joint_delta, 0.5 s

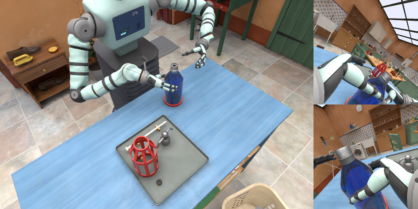R joints 27 36 -37 129 29 -58 121, 449 -17 147, 19 90 -40, 98 -21 0, 81, tips 12 -10 103, 16 86 105, 2 85 106. L joints 33 67 -38 122 113 -7 44, 454 98 220, -9 -99 -9, -100 9 0, 81, tips 13 10 103, 18 -89 104, 3 -90 105. Torso joints 244. Base. Camera 965 -459 812, -52 35 -78, 61 79 -6

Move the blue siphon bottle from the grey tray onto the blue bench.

R505500503504507489503500t501491496i501509496m500510497 Lt500500500i500500500 B500500500
